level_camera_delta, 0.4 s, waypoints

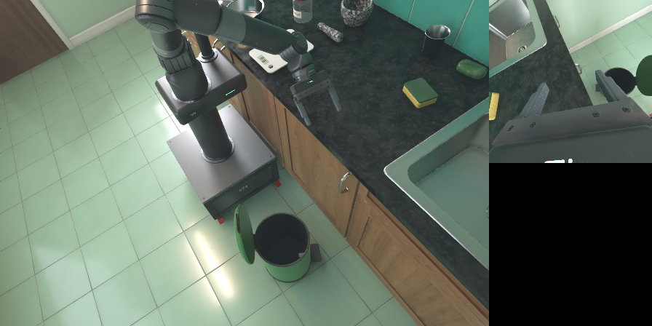R 99 783 643, 33 65 -69, -93 10 -35, 93. Camera 1722, -16 83 53, 98 19 0

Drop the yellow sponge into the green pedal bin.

R628452567498495505500
